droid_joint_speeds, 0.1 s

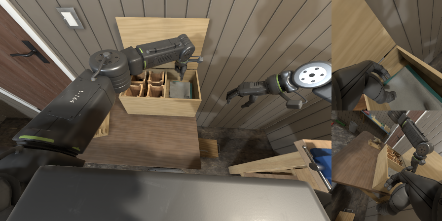R joints 105 86 -104 122 111 -58 -36, 407 -275 241, 0 1 -100, 42 91 1, 43, tips 12 12 104, 19 67 105, 5 67 106, -8 33 56, -18 33 50. L joints 88 -2 -96 51 73 -69 54, 629 -63 179, -23 2 -97, -97 7 23, 34, tips 12 -16 104, 20 -62 105, 6 -63 105, -8 -33 55, -18 -33 50. Torso joints 754. Base. Head 3 57. Camera 124 1 610, 54 3 -84, 5 -100 0

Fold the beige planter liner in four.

[0.00, 0.00, 0.00, 0.00, 0.00, 0.00, 0.00, 0.47, 0.000, 0.000, 0.000, 0.000, 0.000, 0.000, 0.000, 0.000, 0.000, 0.000, 0.000, 0.000, 0.000, 0.000, 0.000, 0.23, 0.31, -0.05, 0.70, -0.01, -0.04, 0.31, 0.58, 0.000, 0.000, 0.000, 0.000, 0.000, 0.000, 0.000, 0.000, 0.000, 0.000, 0.000, 0.000, 0.000, 0.000, 0.000, 0.000, 0.000, 0.000, 0.00, 0.00, 0.00]
